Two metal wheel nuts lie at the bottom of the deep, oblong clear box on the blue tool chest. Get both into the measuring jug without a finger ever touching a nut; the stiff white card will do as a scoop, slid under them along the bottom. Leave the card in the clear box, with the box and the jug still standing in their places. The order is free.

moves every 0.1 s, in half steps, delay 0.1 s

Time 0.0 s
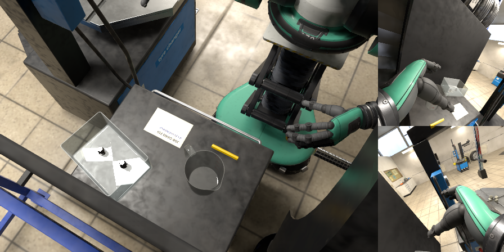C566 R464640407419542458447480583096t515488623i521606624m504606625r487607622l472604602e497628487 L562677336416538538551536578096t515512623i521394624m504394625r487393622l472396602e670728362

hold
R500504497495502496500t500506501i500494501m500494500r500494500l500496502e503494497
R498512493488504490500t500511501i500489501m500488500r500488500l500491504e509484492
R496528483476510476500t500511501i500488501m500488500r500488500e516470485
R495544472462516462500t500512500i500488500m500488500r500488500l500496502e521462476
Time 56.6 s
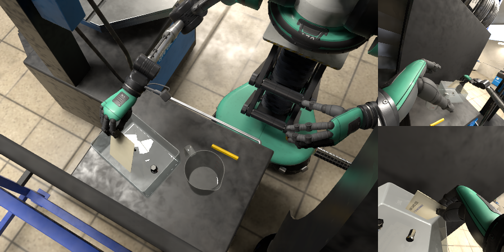C566 R439720344473588460439452436000t515543624i520553625m504554625r488544620l473551609e492723454 L562677336416538538551537578096t515512623i521394624m504394625r487393622l472396602e670728362

R512494471516478493500i499483492r500502501
R515492458522470490500t500527487i497484492m501490495
R519490450525466487500t502531484i498480490m501489494r500500499
R523490449527462487500t504534481i501476487m501488494r500498499
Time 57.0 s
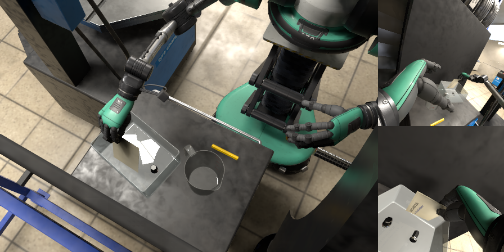C566 R442718338484593467449464422000t514543624i519553625m504554625r488545620l473551609e487717449 L562677336416538538551537578096t515512623i521394624m504394625r487393622l472396602e670728362

R524490447529460485500t504536479m501488493r500497498
R526490446529462485500t504537479i498477488m501487493
R524490447527464487500r500499500
R523490449525464490500
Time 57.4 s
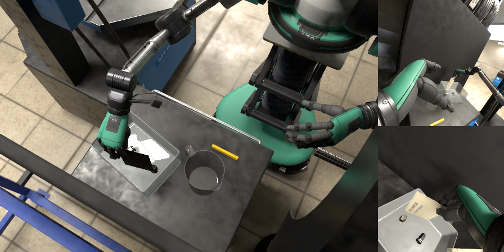C566 R447717327500599486470486405000t514544624i521553625m505554625r488542618l473551609e482707432 L562677336416538538551537578096t515512623i521394624m504394625r487393622l472396602e670728362

R518490460519472490500i498476487m500486492r500502501
R514492475514482493500r500503502
R506496490
Rt502531484i498479490m501488494r500500501
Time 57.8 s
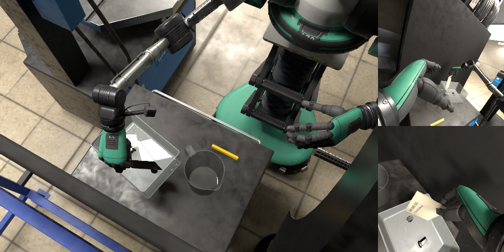C566 R451716320508600499487500401000t515544624i521553625m504554625r488544620l473551609e484697415 L562677335416538538551536578096t515512623i521394624m504394625r487393622l472396602e670728362

R499500502t501525489i498483492m501490495r500499499
Rt501525488r500501500
R500500500499498502500m499489494
R503508500493494502500t502526487i495487494r500501500
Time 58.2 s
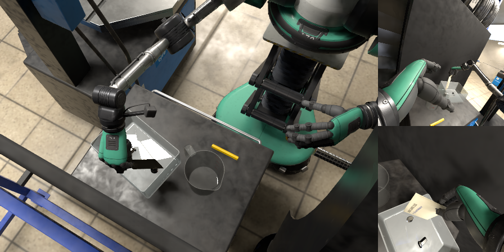C566 R451716320507600499488500401000t515543625i525551625m505554626r488545620l473551609e484697415 L562677336416538538551536578096t515512623i521394624m504394625r487393622l472396602e670728362

R506520500486490504500
R504536498487486502500m502490495r500498499
R504544495494486500500t504525488i499481491r500499500
R501540498500488500500t504526488i500480490
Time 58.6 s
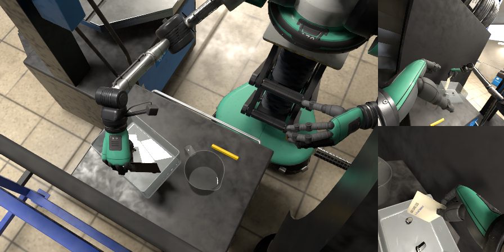C566 R452721320506600493496493400000t513544624i519553625m504554625r488544619l473551609e484701418 L562677336416538538551537578096t515512623i521394624m504394625r487393622l472396602e670728362

R499530507504492501500
R493514518t503526488i497484492m500489494r500501500
R491504526
R488498529
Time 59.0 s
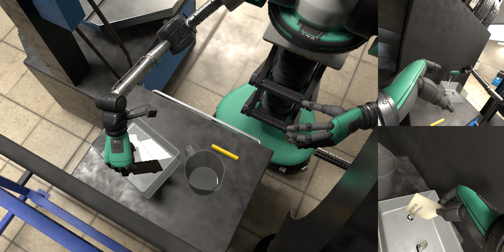C566 R451726321505600495500495400000t514543624i520552625m504554625r488544620l473551609e485702418 L562677335416538538551536578096t515512623i521394624m504394625r487393622l472396602e670728362

R488500529503500500500t505526488i500482491r500499500
R490500523
R494498516
R498488506497504500500i498485493r500501500
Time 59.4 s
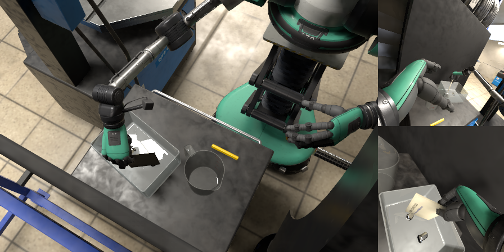C566 R449726327505600496500496400000t514543624i522552625m504554625r488543620l473551609e483703422 L562677336416538538551536578096t515512623i521394624m504394625r487393622l472396602e670728362

R498478499494510500500r500502501
R503466505489522501500
R507458519482532503500t504527487i493490495r499500500
R519468533476540506500t505530486i493489495m501488494r500499499
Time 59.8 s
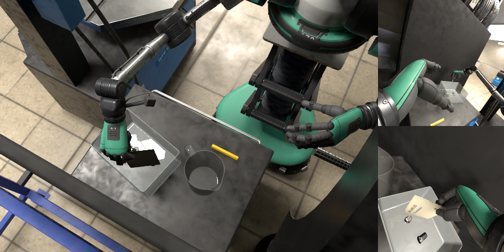C566 R449721328504599489489490401000t515542625i527550624m504554625r488545620l473551609e483705426 L562677335416538538551536578096t515512623i521394624m504394625r487393622l472396602e670728362

R534488537474544509500t506533483i494485492m501487493
R547506538471546512500t508536480i497478489m501486493
R552516537470546514500t508537479i496477488m500485492r501498499
R555520537471546515500i498476487
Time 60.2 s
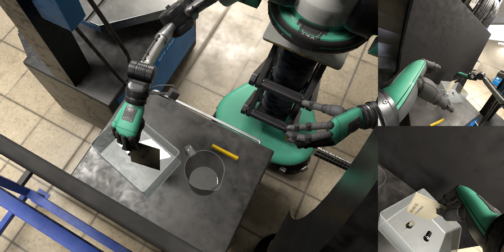C566 R456719335491595470461469413000t514544624i521553625m506554626r488544619l473551609e485714444 L562677336416538538551537578096t515512623i521394624m504394625r487393622l472396602e670728362

R555520534473544513500t509537478m498485491
R545516528477538512500
R531512522484528510500
R516508512492516506500t510537478m496483490r499500500
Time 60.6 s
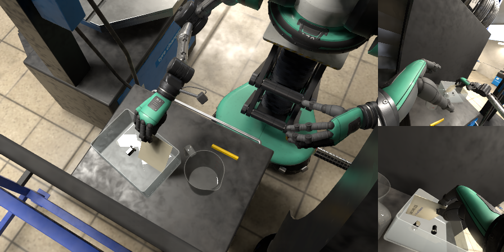C566 R465722341473587458442450435000t514544624i521552625m509554625r489543619l473551609e496726455 L562677336416538538551537578096t515512623i521394624m504394625r487393622l472396602e670728362

hold
Rt510535480i498478488m497484491
Rt510528486i499482491m501488494r500502501
R500500500500500497500t510526488i499483492r500503502
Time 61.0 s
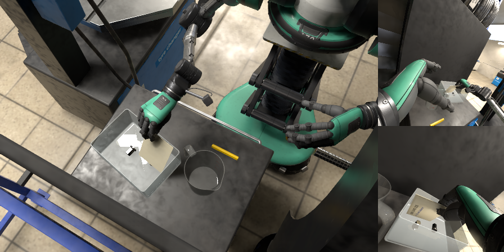C566 R467723342469585457440448439000t513544624i521552625m506554625r488543619l473551609e500729456 L562677336416538538551537578096t515512623i521394624m504394625r487393622l472396602e670728362

R503502503497502492500m498487493r500502501
R505504507493506484500m499488494r500499500
R506506508
R506506505498502493500t511528487i501481491m501490495
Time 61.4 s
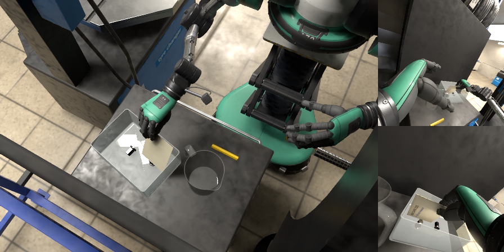C566 R467723343475586455435451442000t513543624i518553625m504554625r488543619l473551609e502730456 L562677336416538538551536578096t515512623i521394624m504394625r487393622l472396602e670728362

R503506503t511529486m501489494r500502501
R500508500503500497500
R497506497511498491500i499483491
R495502496516496485500t510527487i498485493r500500499
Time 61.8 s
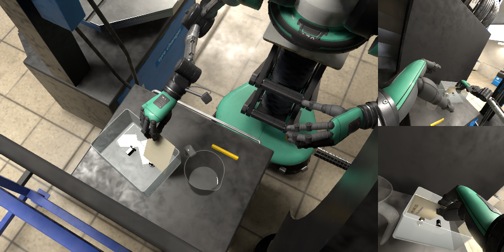C566 R468725343477587456434453442000t514543624i521552625m505555625r488544620l473551609e502731457 L562677336416538538551537578096t515512623i521394624m504394625r487393622l472396602e670728362

R497498497513496488500
Ri501482492
hold
hold
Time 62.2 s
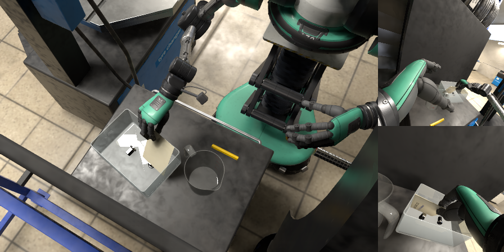C566 R468725343484591462432462437000t515543625i520552625m505554625r489543618l473551609e499729453 L562677336416538538551537578096t515512623i521394624m504394625r487393622l472396602e670728362

hold
R498500499507500495500i499484492
R497500497512500489500
R497502497515500486500
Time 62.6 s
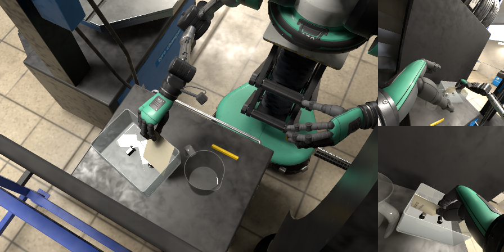C566 R468725343486593465431465436000t515543625i519553625m505554625r489543619l473551609e499729452 L562677336416538538551537578096t515512623i521394624m504394625r487393622l472396602e670728362

R498502496513500488500i501482492
R497500495509500492500
R495500493t509529485i501480490
R492502493502500501500t510533482i501478489m500488494
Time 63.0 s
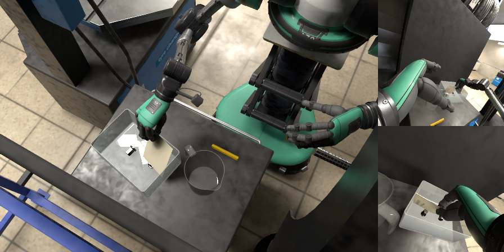C566 R467724342492596472429475434000t515543625i519553625m505554625r489543618l473551609e496727446 L562677336416538538551537578096t515512623i521394624m504394625r487393622l472396602e670728362

R492504493497500503500t510537478i500476487m500487493r500499500
R492506493492500506500t510539477i498478488
R494506492489500509500
R494506492488500511500t508539477m500487493r500501501
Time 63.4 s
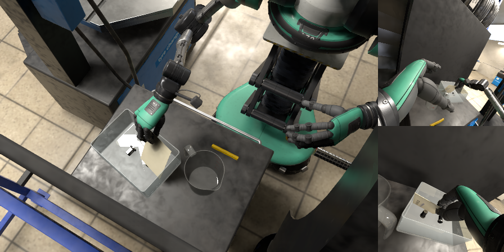C566 R466725341489594469430470435000t516543625i522552625m505553625r489542618l473551609e497727447 L562677336416538538551536578096t515512623i521394624m504394625r487393622l472396602e670728362

R495506493487500512500
R494506495487500510500
R494506495488500508500t507533482i497481491m502494497r500502501
R494506495491500508500t506528486i498484492m503496498
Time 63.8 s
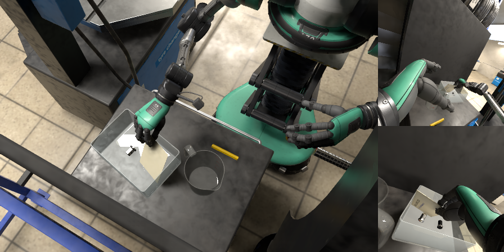C566 R464726339482590460433459438000t517543625i522553625m501552624r489543619l473551609e499729450 L562677336416538538551536578096t515512623i521394624m504394625r487393622l472396602e670728362

R495504493493500508500i497484493
R492494491491500508500t505527487i498483492m501493497
R491480489491500508500t504526487i502479490m501492496
R495462496491500508500
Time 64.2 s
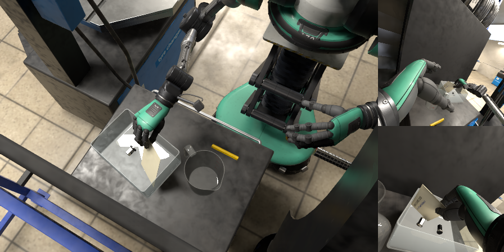C566 R463726337477586455435452441000t519544624i520555626m504551624r489545620l473551609e501730452 L562677336416538538551536578096t515512623i521394624m504394625r487393622l472396602e670728362

R503452503492500506500t500525487i498481491m501495497
R505464504
hold
R500498500499500502500t499525488i499480490
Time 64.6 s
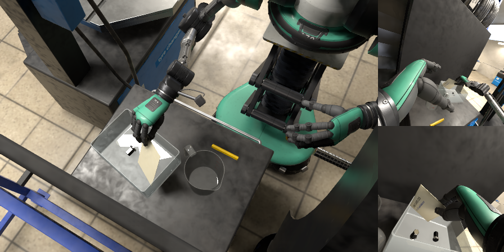C566 R463718337474583451437447443000t520544624i521554626m504551624r489545620l473551609e500730451 L562677336416538538551537578096t515512623i521394624m504394625r487393622l472396602e670728362

hold
hold
R506496502507506495500
R513490503516514490500
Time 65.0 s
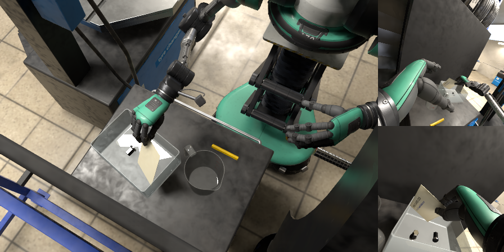C566 R463718337473583451437447443000t519544624i520554625m504551624r489545620l473551609e500730451 L562677336416538538551536578096t515512623i521394624m504394625r487393622l472396602e670728362

R521484503527522484500t498527486i499478489m500494497
R527482505534530479500t499531483i499476488m500493496r500499499
R529488503534536476500t500535480i498475487m501492496
R526498501528538477500t500537479m501492496r500499499
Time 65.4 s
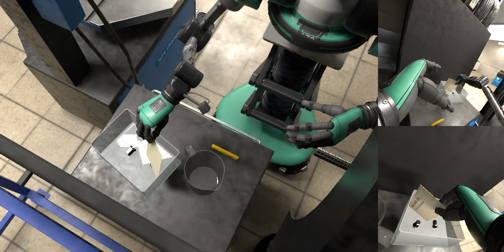C566 R467716339478594473422466448000t519544624i521554625m503551624r489544619l473551609e499728439 L562677336416538538551536578096t515512623i521394624m504394625r487393622l472396602e670728362

R517522496518532482500e510488443
R507544495509524487500t499536479m500491495
R494548498504514493500
R483536501t498533482i497476488m501492496
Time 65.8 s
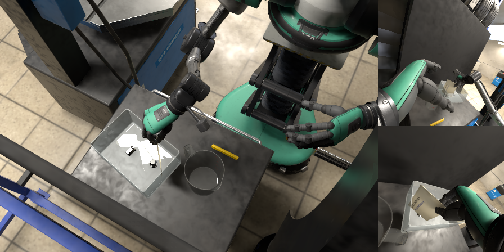C566 R470722339487598487409482462000t519545624i522554626m503552624r489544619l473551609e502726426 L562677336416538538551536578096t515512623i521394624m504394625r487393622l472396602e670728362

R475518502t496525487i498480490m501495497r500501501
R470506504t495524488i498481491
R469500505i498480490
R472500505500500503500i500478489
